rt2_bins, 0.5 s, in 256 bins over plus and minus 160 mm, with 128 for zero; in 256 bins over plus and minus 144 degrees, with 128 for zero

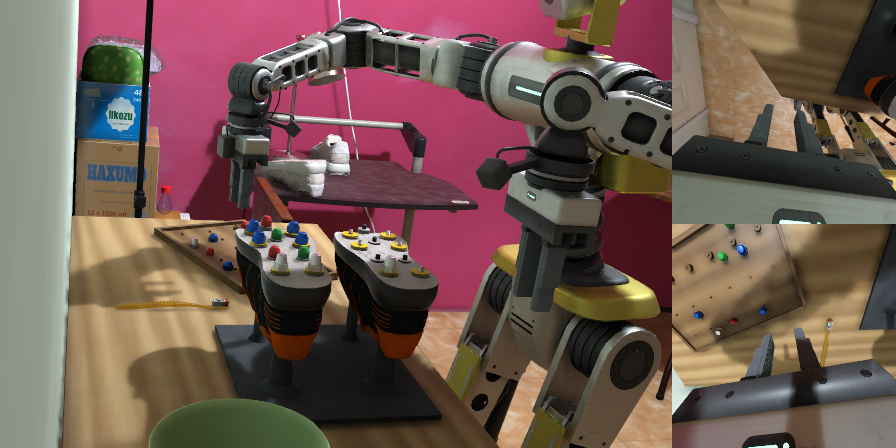R 433 -353 943, 0 0 -100, -8 100 0, 30. L 330 359 1047, 0 0 -100, -14 -99 0, 30. Base. Camera 892 1043 1350, -41 -87 -28, -91 39 12

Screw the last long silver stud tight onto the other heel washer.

0 143 33 87 128 128 142 186 128 128 128 128 128 128 184 128 128 128
